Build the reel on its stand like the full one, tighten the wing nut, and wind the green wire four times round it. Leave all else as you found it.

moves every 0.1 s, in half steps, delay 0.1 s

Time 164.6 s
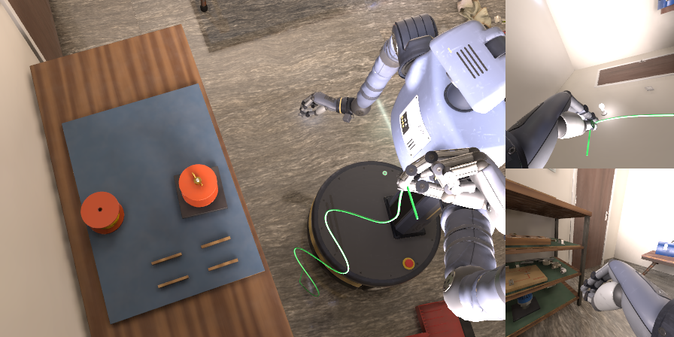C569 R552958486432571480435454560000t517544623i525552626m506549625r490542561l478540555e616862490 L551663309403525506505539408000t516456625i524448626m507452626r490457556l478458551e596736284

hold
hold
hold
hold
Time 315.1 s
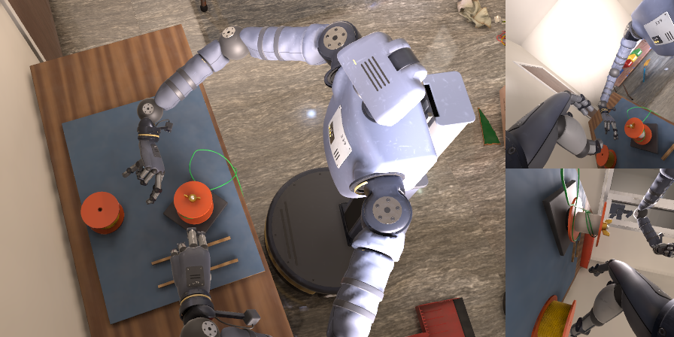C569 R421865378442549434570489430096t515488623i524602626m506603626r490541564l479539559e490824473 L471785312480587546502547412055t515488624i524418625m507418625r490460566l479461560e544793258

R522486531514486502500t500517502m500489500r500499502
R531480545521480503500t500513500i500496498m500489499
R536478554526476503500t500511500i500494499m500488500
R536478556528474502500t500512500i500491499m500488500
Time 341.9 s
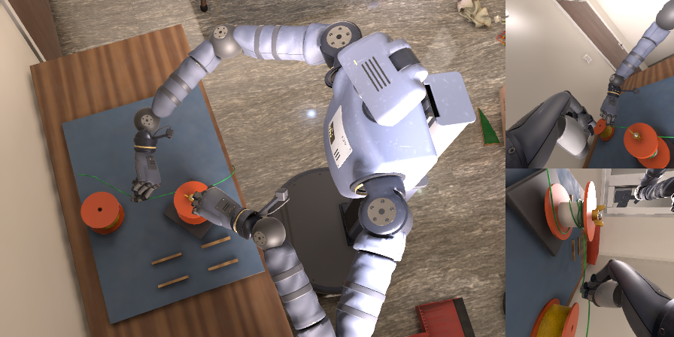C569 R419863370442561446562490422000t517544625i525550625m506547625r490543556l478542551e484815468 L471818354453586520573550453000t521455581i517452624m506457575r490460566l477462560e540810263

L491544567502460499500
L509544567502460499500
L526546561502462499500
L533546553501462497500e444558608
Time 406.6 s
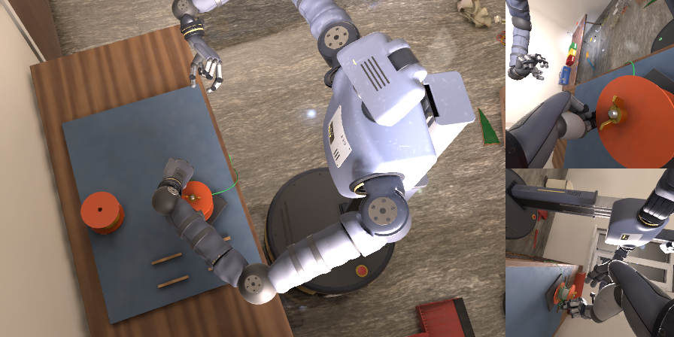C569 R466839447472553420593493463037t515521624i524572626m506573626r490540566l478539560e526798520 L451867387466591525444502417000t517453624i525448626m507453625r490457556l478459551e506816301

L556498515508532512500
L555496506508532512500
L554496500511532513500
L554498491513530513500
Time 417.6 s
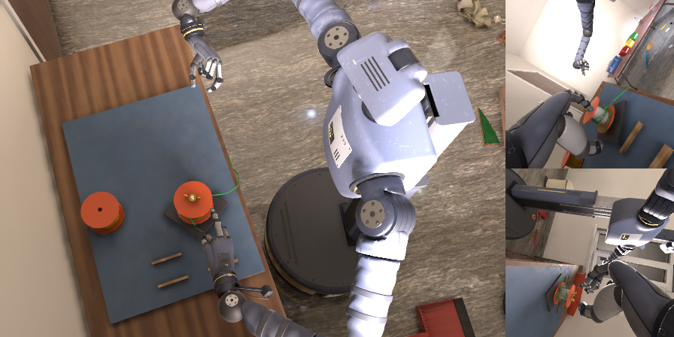C569 R466839447472553420593493463037t515521624i524572626m506573626r490540566l478539560e526798520 L477861338465580549501552415084t515490624i523418626m504365616r490460566l478461559e559816258

L511508517506484472500
L507504510505490484500
hold
hold
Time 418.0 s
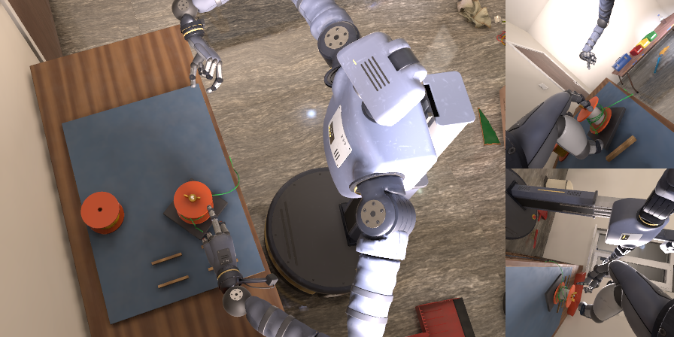C569 R466839447472553420593493463037t515521624i524572626m506573626r490540566l478539560e526798520 L480862340473583549517554418084t515490624i523418626m504364616r490460566l478461559e559815258

L500500500
Li500499500
Lt514492501i501490499m500499499r500500501
Lt542471494i502471495m500494496r500502514l501501506
Lt555447478i503450481m500489492r497476546l497492530
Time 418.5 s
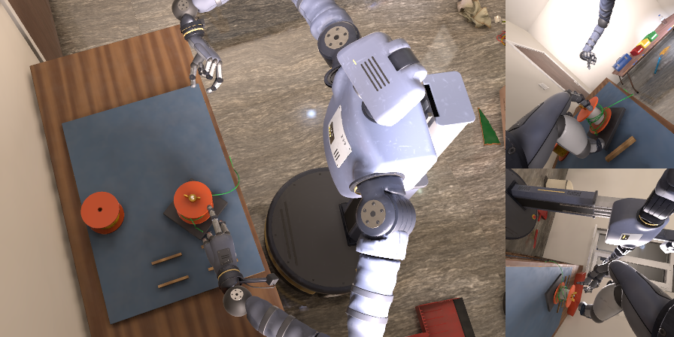C569 R466839447472553420593493463037t515521624i524572626m506573626r490540566l478539560e526798520 L480862340473583549517554418083t531482625i524407625m504362614r490461569l478461560e559815258

Lt540431461i503452475m500486489r493426548l488458544
Lt500429453i501473482m500491492r493395514l478425525
Lt486452466i500490491m500494494l483425497
Lt489479483i500496495m500497497r499470486l493460487
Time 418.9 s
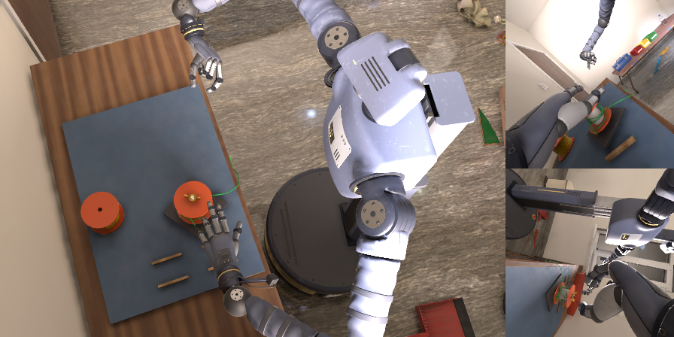C569 R466839447472553420593493463037t515521624i524572626m506573626r490540566l478539560e526798520 L480862340473583549517554418032t564402578i526362603m504349604r483365607l460394599e559815258

Lt497498499i497507507m500506506r500497497l500489492
Lt498516512i491536523m499544523r501521513l501504503
Lt487530515i491570527m500591509r504569511l506538513
Lt475542509i495579515m502596471r507594478l515572495
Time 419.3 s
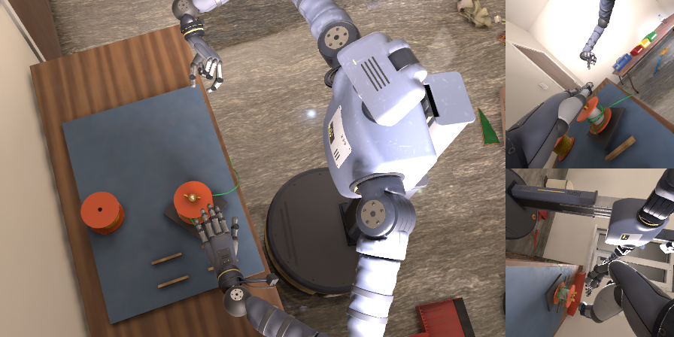C569 R466839447472553420593493463037t515521624i524572626m506573626r490540566l478539560e526798520 L480862340473583549517554418002t555410586i518393623m503393625r484386617l461392597e559815258

Lt466544495i499560501m503564450r506575454l517569468
Lt476530493i500529496r504532452l506541460
Lt487515494
Lt495504497i500502499m500501496r500500492l504501492
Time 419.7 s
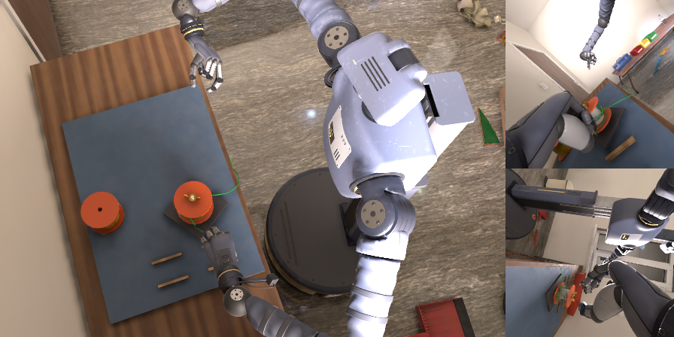C569 R466839447472553420593493463037t515521624i524572626m506573626r490540566l478539560e526798520 L480862340473583549517554418000t524453582i517449626m506456576r490460569l476462565e559815258

L499502503t498502499i501503499r500499497l502500495
L495512512497500499500t498502499m500500499
L487526524r500500499l500499497
L478542537495502498500
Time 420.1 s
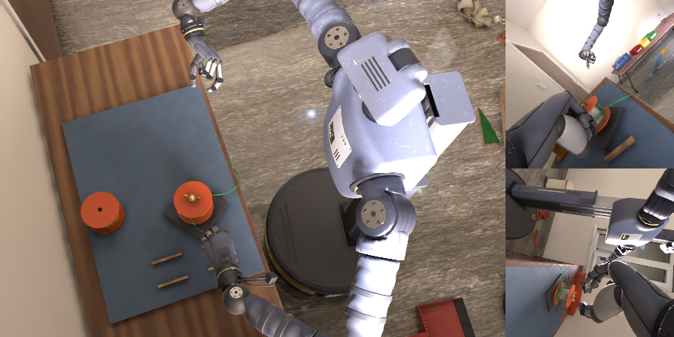C569 R466839447472553420593493463037t515521624i524572626m506573626r490540566l478539560e526798520 L478865343474584548517553417000t522456580i518453624m506457574r490460566l478462560e556817259

L474554546492502497500t499500500
L472556543
L472554529497498499500
L471542514498496496500
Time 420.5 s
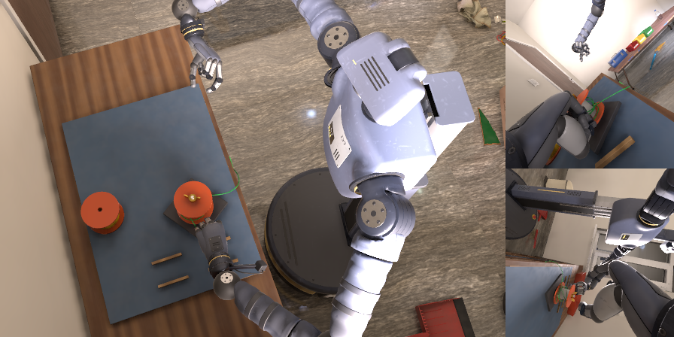C569 R466839447472553420592493463037t515521624i524572626m506573626r490540566l478539560e526798520 L472877352475586545517550415000t521456580i518454624m506457574r490460566l478461560e547824266

L469524500500494496500
L466510490501490493500
L464504486501490493500
L463500489501490493500
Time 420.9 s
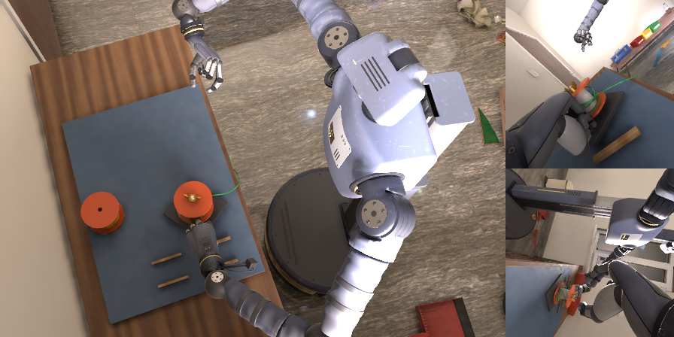C569 R466839447472553420593493463037t515521624i524572626m506573626r490540566l478539560e526798520 L465881350477587544525549416000t521456580i518454624m506457574r490460566l478461560e543826269

L463500494500490491500
L462498499502490490500
L463500503503490492500
L463500507501492493500
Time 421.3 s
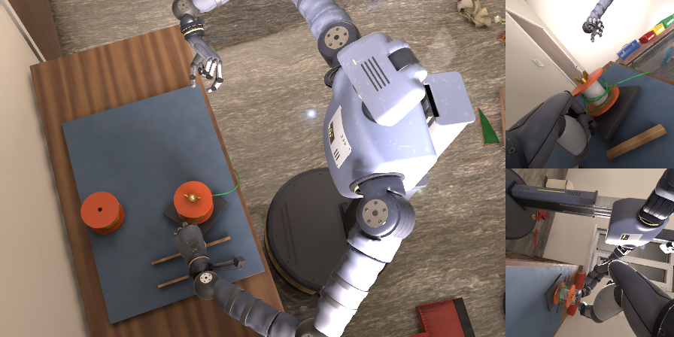C569 R466839447472553420592493463037t515521624i524572626m506573626r490540566l478539560e526798520 L456881350480588544534548419000t521456580i518454624m506457574r490460566l478461560e537826272

L463500511500492491500
L463498516502494490500
L467500519502496490500
L471498523501496493500
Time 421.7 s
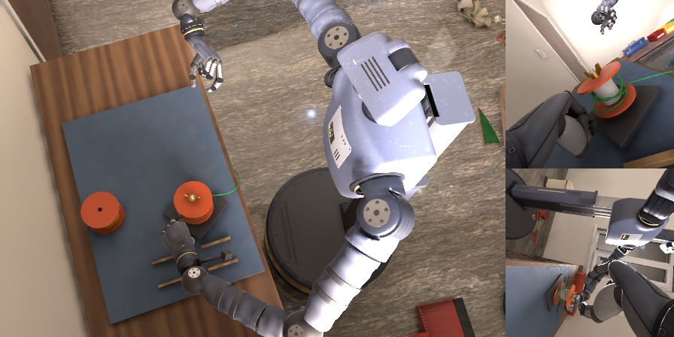C569 R466839447472553420592493463037t515521624i524572626m506573626r490540566l478539560e526798520 L449881353485589544541546421000t521456580i518454624m506457574r490460566l478461560e530826277

L475500526501498493500
L479500521499500494500
L486500516500500496500
L493498508501500497500
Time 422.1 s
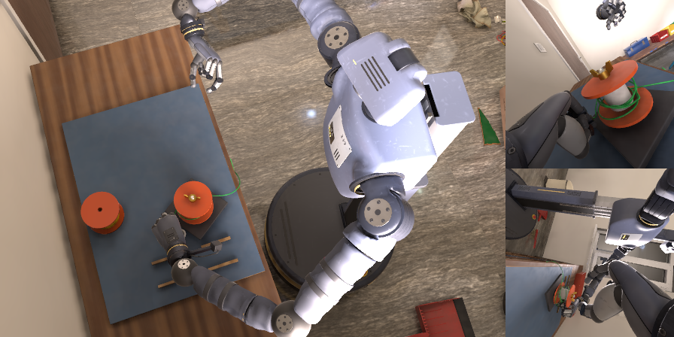C569 R466839447472553420592493463037t515521624i524572626m506573626r490540566l478539560e526798520 L444881358488589544544544422000t521456580i518454624m506457574r490460566l478461560e524825282

hold
hold
hold
hold
L496502496497500499500
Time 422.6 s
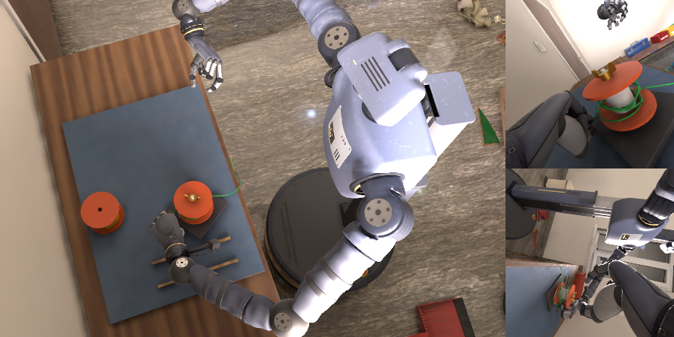C569 R466839447472553420593493463037t515521624i524572626m506573626r490540566l478539560e526798520 L444881358489589544544544422000t521456580i518454624m506457574r490460566l478461560e524825282

L492502488496500500500
L488504484494500501500
L487508482493500499500
L490514489
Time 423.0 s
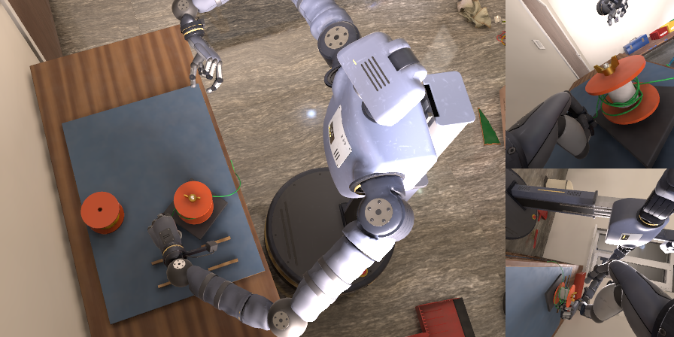C569 R466839447472553420593493463037t515521624i524572626m506573626r490540566l478539560e526798520 L442882355489591540544540420000t521456580i518454624m506457574r490460566l478461560e522824283

L496520497
L504520503498500501500
L505514506
L504508512
